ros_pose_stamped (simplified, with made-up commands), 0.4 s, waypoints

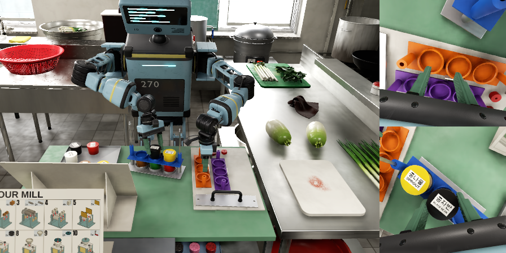R 520 -5 960, 24 17 -96, 60 -80 1, 55. L 571 214 911, -1 0 -100, -100 0 1, 46. Base. Camera 1737 84 1733, -88 4 -47, 4 100 3
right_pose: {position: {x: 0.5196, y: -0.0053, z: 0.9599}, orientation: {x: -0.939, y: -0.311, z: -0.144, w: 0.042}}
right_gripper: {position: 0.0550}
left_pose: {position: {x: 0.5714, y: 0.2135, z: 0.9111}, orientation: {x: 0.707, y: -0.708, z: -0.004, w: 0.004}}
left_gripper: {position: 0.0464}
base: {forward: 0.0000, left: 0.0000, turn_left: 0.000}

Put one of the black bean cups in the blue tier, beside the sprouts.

right_pose: {position: {x: 0.5183, y: -0.0054, z: 0.9492}, orientation: {x: -0.939, y: -0.311, z: -0.144, w: 0.042}}
right_gripper: {position: 0.0489}
left_pose: {position: {x: 0.5713, y: 0.2136, z: 0.9110}, orientation: {x: 0.707, y: -0.708, z: -0.004, w: 0.004}}
base: {forward: -0.0002, left: 0.0000, turn_left: 0.000}
